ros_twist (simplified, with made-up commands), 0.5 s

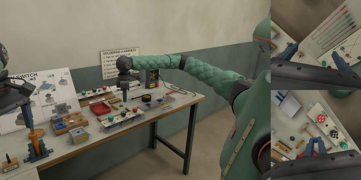R 676 -292 117, 1 0 -100, -43 90 0, 14. L 753 312 262, 0 0 -100, 0 100 0, 110. Base. Camera 324 563 535, 30 -88 -37, -95 -31 -1

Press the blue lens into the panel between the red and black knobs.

right_twist: {linear: {x: -0.070, y: 0.064, z: -0.045}, angular: {x: 0.00, y: 0.00, z: 0.01}}
right_gripper: {position: 0.000}
left_twist: {linear: {x: 0.001, y: 0.001, z: -0.001}, angular: {x: 0.00, y: 0.00, z: 0.00}}
left_gripper: {position: 0.110}
cmd_vel: {linear: {x: 0.000, y: 0.000}, angular: {z: 0.000}}
